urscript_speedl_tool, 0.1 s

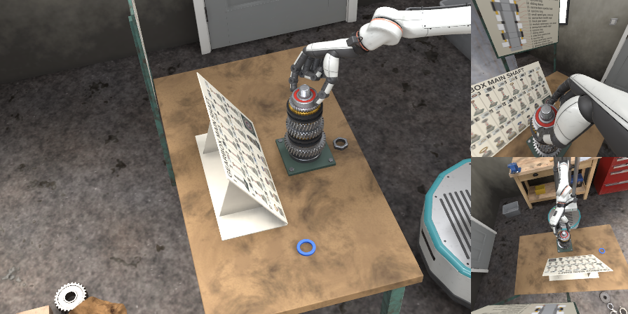R 90 1255 1326, -41 82 -40, -69 0 72, 41, tips 21 23 177, 21 110 178, 9 61 97, -14 58 86, -30 57 77. Camera 1510, -7 75 66, 100 9 0

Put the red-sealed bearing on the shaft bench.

speedl(in_tool([0.019, -0.001, -0.028, 0.00, 0.00, 0.00]), a=5)
rq_move(206)
set_thumb([0.000, 0.000, 0.000])
set_index([0.000, 0.000, 0.000])
set_middle([0.000, 0.000, 0.000])
set_ring([0.000, 0.000, 0.000])
set_little([0.000, 0.000, 0.000])
